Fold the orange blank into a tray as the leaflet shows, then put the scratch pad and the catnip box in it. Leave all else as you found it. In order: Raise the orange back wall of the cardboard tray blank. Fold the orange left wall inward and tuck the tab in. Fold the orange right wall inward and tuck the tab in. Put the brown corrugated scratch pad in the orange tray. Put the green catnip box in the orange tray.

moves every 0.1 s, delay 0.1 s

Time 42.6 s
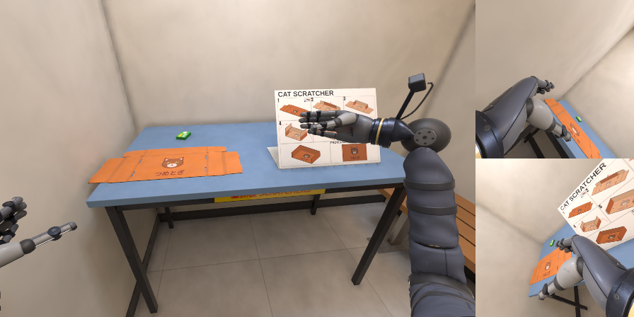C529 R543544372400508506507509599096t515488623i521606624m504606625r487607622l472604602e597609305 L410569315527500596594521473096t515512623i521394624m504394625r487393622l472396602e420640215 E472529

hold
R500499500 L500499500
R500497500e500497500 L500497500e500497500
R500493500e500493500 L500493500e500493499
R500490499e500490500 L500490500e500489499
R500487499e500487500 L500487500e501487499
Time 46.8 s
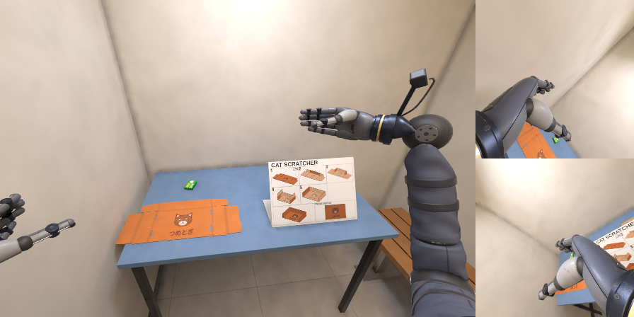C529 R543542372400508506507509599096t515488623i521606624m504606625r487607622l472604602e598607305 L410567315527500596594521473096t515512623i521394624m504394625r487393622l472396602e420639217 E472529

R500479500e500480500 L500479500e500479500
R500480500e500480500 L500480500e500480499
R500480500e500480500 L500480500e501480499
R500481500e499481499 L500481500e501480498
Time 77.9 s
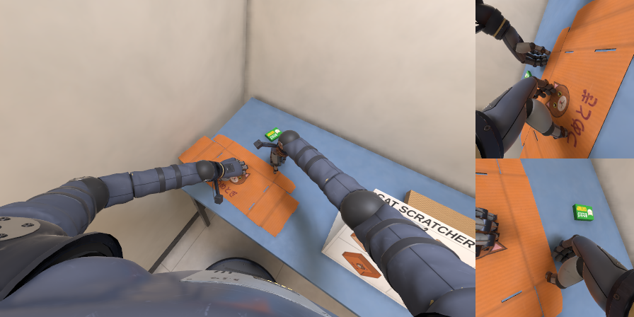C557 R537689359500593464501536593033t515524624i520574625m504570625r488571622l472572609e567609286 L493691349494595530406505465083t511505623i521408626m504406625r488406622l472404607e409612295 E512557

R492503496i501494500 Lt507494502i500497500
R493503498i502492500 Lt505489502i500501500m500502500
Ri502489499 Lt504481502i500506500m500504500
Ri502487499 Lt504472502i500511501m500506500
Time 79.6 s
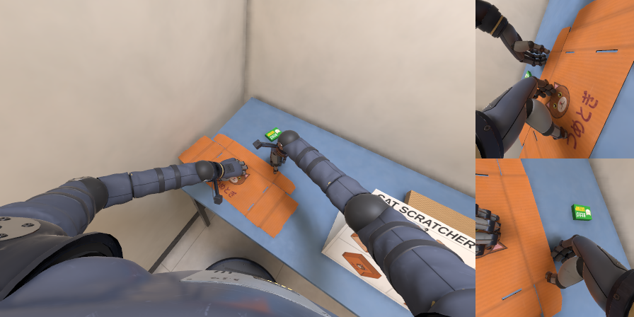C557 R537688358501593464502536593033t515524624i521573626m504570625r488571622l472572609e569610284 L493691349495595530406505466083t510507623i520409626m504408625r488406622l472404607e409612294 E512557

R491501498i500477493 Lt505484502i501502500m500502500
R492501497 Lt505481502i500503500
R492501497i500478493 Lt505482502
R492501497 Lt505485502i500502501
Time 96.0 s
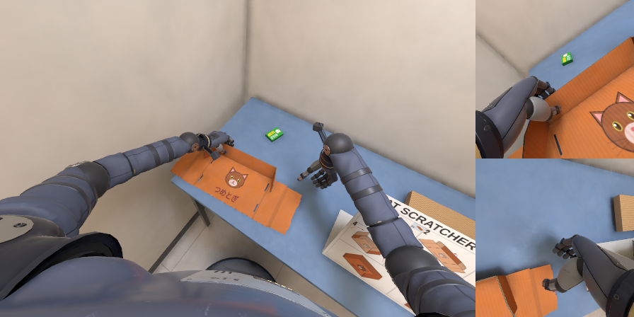C557 R564669334451586487583551522063t515508625i521585625m504586626r487586622l473588609e589620257 L486682374522597506439519423008t515458624i521428625m504442625r488441622l472440609e410608298 E512557

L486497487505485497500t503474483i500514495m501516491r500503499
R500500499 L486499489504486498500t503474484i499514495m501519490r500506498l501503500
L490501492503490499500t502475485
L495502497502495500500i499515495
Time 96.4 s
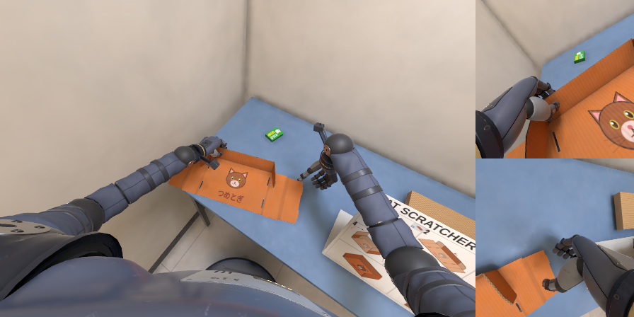C557 R564669334449585487583552520063t515508625i521585625m504586626r487586622l473588609e589620257 L480680369525595517458527413000t517450620i521436623m504441626r488441621l473438609e408619279 E512557

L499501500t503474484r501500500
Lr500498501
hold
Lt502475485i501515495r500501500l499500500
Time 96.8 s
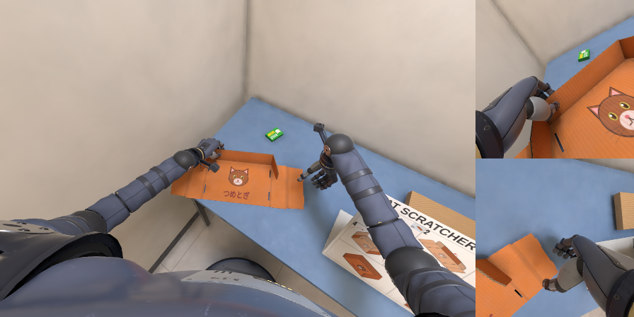C557 R564669334450585487583552520063t515508625i521585625m504586626r487586622l473588609e589620257 L478680367524595521464529411000t516450621i519436624m500444625r487444621l473440609e409621275 E512557

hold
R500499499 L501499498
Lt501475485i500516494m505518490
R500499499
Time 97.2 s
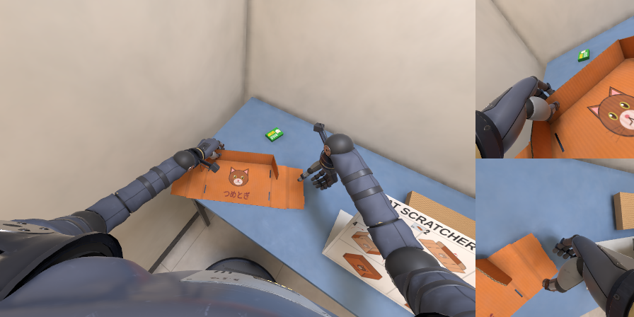C557 R564669334450585487583552520063t515508625i521585625m504586626r487586622l473588609e589620257 L478680367524595521464529411000t517450621i520436624m500444625r487444621l472441609e409621275 E512557

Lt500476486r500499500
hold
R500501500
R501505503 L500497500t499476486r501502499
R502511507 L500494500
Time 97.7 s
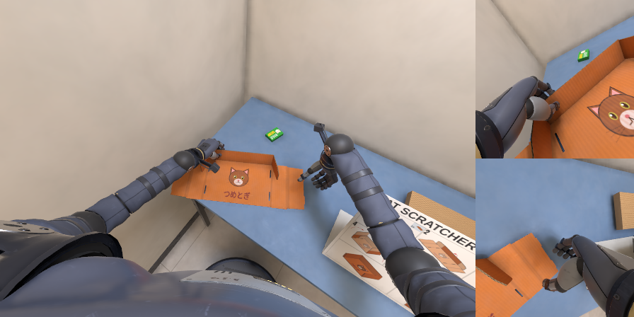C557 R564669334450585487583552520063t515508625i521585625m504586626r487586622l473588609e589620257 L478680367524595521464529411000t517450621i520436624m501444625r487444621l472440609e409622275 E512557

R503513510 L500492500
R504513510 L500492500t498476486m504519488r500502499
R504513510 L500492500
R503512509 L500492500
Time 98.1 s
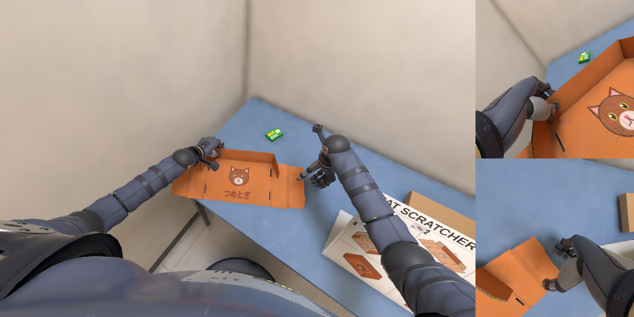C557 R565674337449585487583552520063t515508625i521585625m504586626r487586622l473588609e588620259 L479677367524595521464529411000t517450621i520436624m502444625r488445620l472440609e408621275 E512557

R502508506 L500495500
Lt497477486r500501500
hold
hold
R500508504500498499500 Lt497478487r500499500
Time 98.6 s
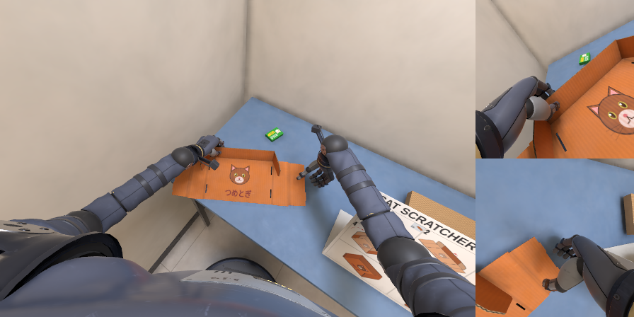C557 R566678340449585487583552520063t515508625i521585625m504586626r487586622l473588609e586620261 L479675367524595521464529411000t517450621i520436624m503444625r488446620l472440609e408621275 E512557

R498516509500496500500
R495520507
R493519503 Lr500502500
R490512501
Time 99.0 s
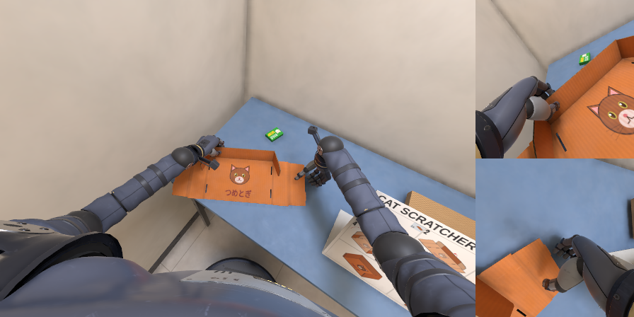C557 R565683342450585485582552523063t515508625i521585625m504586626r487586622l473588609e584619264 L479675367524595521464529411000t517450621i520436624m503444625r488445620l472440609e408621275 E512557

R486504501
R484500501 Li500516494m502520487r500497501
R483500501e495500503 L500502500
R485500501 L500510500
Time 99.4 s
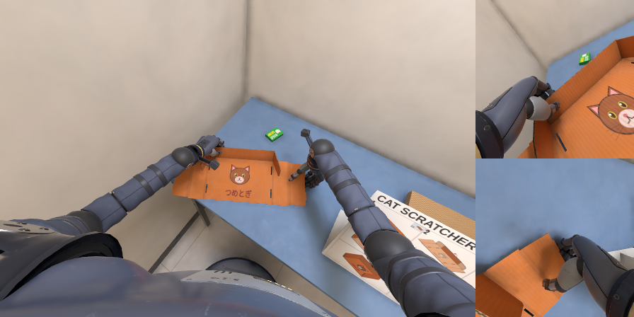C557 R559686343450585486582552523063t515508625i521586625m504586626r487586622l473588609e580620265 L479675367524595521464529411000t517450621i520436624m503444625r488446621l472440609e408621275 E512557

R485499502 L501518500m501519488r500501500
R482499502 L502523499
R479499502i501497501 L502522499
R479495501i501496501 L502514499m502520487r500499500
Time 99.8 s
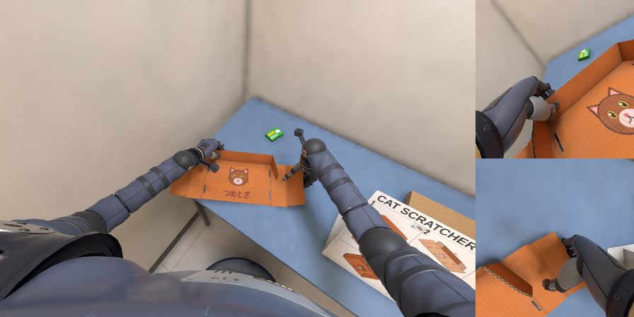C557 R554686343450586486582552523064t515508625i520588625m504586626r487586622l473588609e577620266 L478680367523595521464528411000t517450621i520436624m504444625r488444621l472440609e410622275 E512557

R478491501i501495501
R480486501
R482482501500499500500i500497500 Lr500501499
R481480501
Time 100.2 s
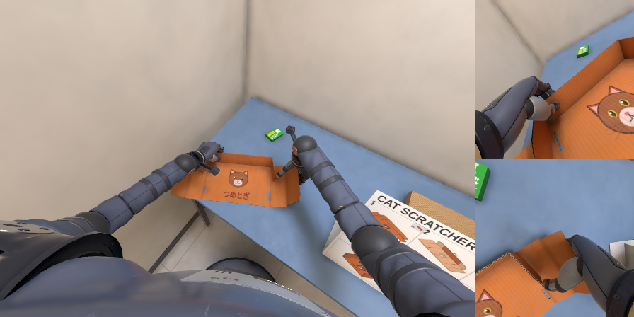C557 R546683344450585486582552523063t515508624i521585626m504586626r487586622l473588609e574621268 L478685367524595521464529411000t517450621i520436624m503444625r488444621l472440609e411622275 E512557

R480479501
R481474502i500500499e497495508 Lm502521486r501503499
R482468502e505490513
R483463502e511486516
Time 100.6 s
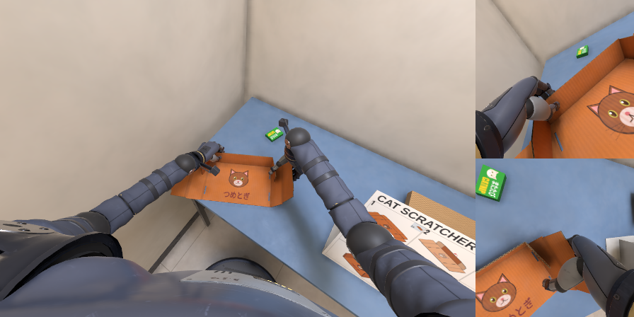C557 R538673344450586486582552523063t515508624i521586626m504586626r487586622l473588609e572620270 L478685367524595521464529411000t517450621i520436624m503444625r488445620l472440609e411623275 E512557

R484464501e511484517 Lr500501500
R483475502e506485516
R481488502i500496501e501488514
R480497501e497491512
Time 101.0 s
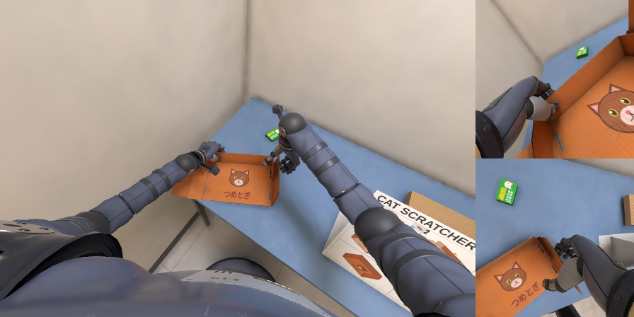C557 R531660345450586486582551523063t515508624i521587625m504586626r487586622l473588609e575614277 L478685367524595521464529411000t517450621i520436623m503444625r488445620l472440609e411622275 E512557

R480502502e496492511 Lt497477487r499500500
R479506502i500497500e493492510
R479510502e489496507
R481513502 Lr500498500
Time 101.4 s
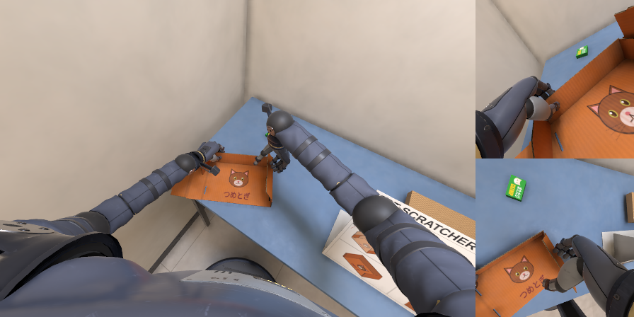C557 R522660346451586486583551523063t515508624i521586626m504586626r487586622l473588609e573610282 L478685367524595521464529411000t517451621i520436623m503444625r487445621l472440609e411622275 E512557

R483516501i501496500
R486518500i501496500 Lr501500500
R491517500 Lr501503499
R495511500
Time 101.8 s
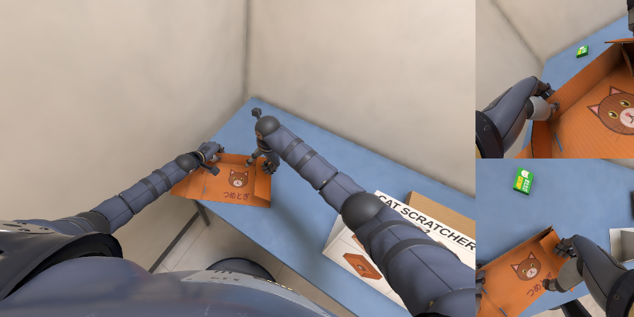C557 R515666346451586486583551523063t515508624i521585625m504586626r487586622l473588609e567610283 L478685367524595521464529411000t517451621i520436623m503444625r487443621l472440609e411622275 E512557

hold
hold
Ri500501500
hold
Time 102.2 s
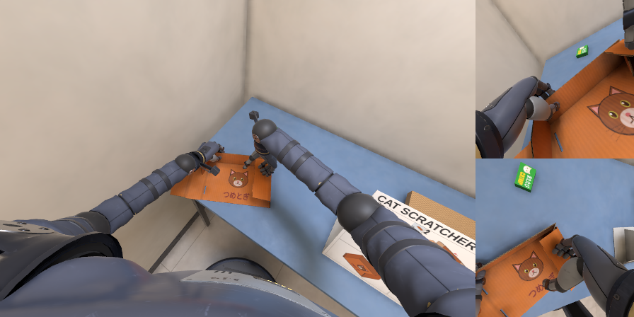C557 R514669346450586486582552523061t515508624i521583625m504586626r487586622l473588609e566611283 L478685367524595521464529411000t517451621i520436623m503444625r488445620l472440609e411622275 E512557

R500498499i500502500
R501488496500500501500
R502478495500498502500t500505500i500495500m500495500r500495500l500495500
R506475496500493500500i500495500
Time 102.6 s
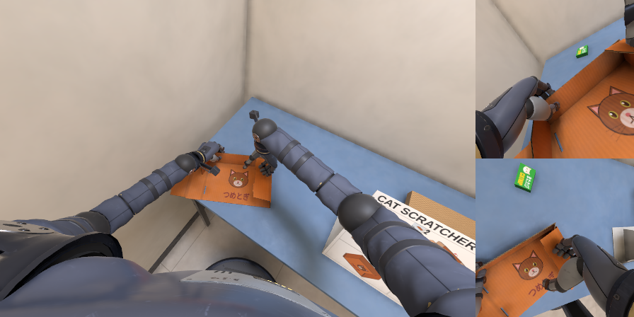C557 R514668346450586486582552523062t515508624i521584625m504586626r487586622l473588609e567611282 L478685367524595521464528411000t517451621i520436623m503444625r488445620l472440609e411622275 E512557

R508477500501489498500i500495500m500495500r500495500 L501500500
R509487506503487495500t500501500i500499500m500499500r500497500l500498500
R509497512505486492500t501512499i500494500m500496499
R509501515506485491500t502525495i500487498m500493498
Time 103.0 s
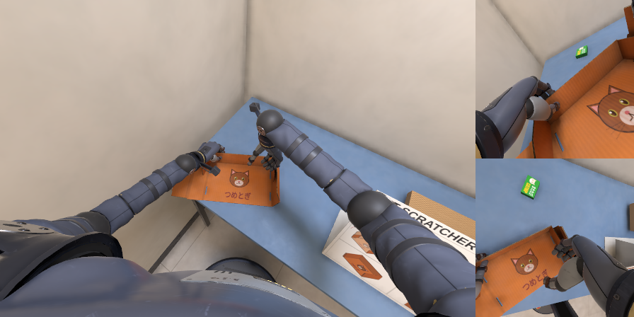C557 R517658346455587481580549536053t515512625i521579625m504580626r488580622l473582609e571608284 L479685367524595521464529411000t517451621i520436624m503444625r488446620l472440609e411623275 E512557

R508501515507485492500t500501500i500501500m500499500e505489508
R508501514508486493500t499492501i500505501
R508501514508486493500i500508501 Lt497484492i500511496m501514492
R507501514507485494500i500502500 Lt499496498i500503499m500504498r500501500
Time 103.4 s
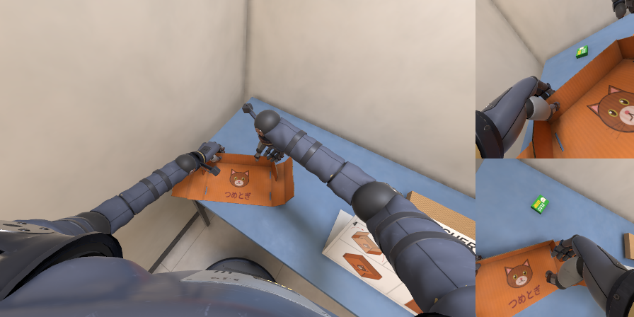C557 R521658351469593482575536555036t516525623i521574625m504577625r488580622l473582609e573604287 L479685367524595521464529411000t517451621i520436624m503444625r488446620l472440609e412623275 E512557

R506501514507484495500t500494500i500504500m500504500r500504500l500504500 L500499500t500501500i500499500m501499500r500499500l500499500
R504503513507484497500t500494500i500505500m500505500r500505500l500505500 L500498500t500503500i500498500m501497500r500497500l500497500
R503504511506483498500 L500496500t500504500i500497500m500497500r500496500l500496500
R503505511505483499500 L500492500499499500500t499508501i500495501m500493500r500493500l500493500
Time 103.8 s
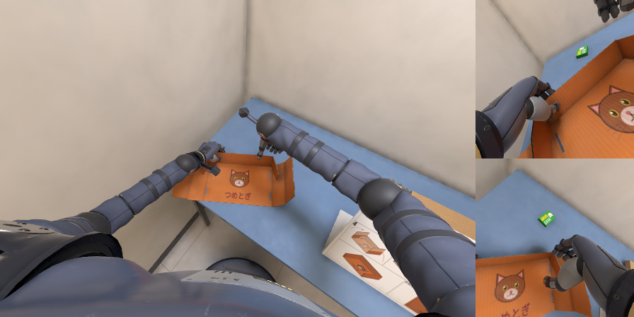C557 R524660358481597486561522576055t515512624i521582626m504582625r487583622l473585609e576603288 L479685367524595521464529411000t517452621i520434624m503442625r488445620l472439609e411623275 E512557

R502506511505483500500 L500488500498498501500t498518502i500490501m501491500r500491501l500492500
R502507510504483501500 L500484500497498501500t498518502i501489501m501493500r500492501
R502509509504483501500 L500481500496498502500t499513502i501494501r500494501
R502510509504483501500e508497500 L500476501495496502500i501500500e495495508
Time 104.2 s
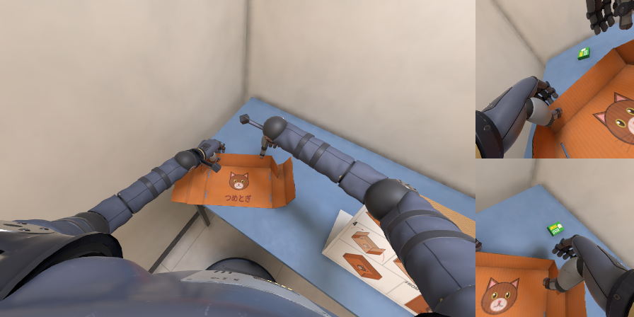C557 R525662363485598488539517591059t515510624i521583625m504584625r487584622l473587609e579602287 L478680367523596519466526410024t516468623i521424625m503433625r488435621l472431609e410622275 E512557

R501513509503482502500 L501474501494495502500i500504500
R502515509503482502500 L501477501493494502500i500506500
R501520507502484502500 L501481501493494502500t500508500i500497500m500492500r500492500l500492500
R501527505502489501500 L501487501493494502500t500516500i500487500m500484500r500484500l500484500
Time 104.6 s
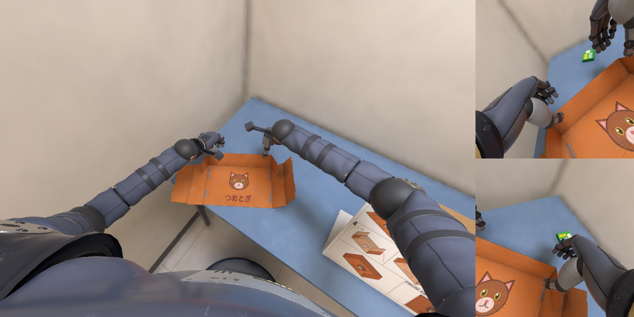C557 R526668367486598489513513598059t515510624i521583625m504584625r487584622l473587609e581601287 L478670367519597512472517406030t515474624i521425625m504432625r488432621l472430609e409620278 E512557

R500533503502493501500 L499493501494493502500t500517500i500486500m500483500r500483500l500484500
R500535501 L498495501494492501500i500493500
R499533499 L497497500494492501500
R499529498 L496498500495492501500i500501500
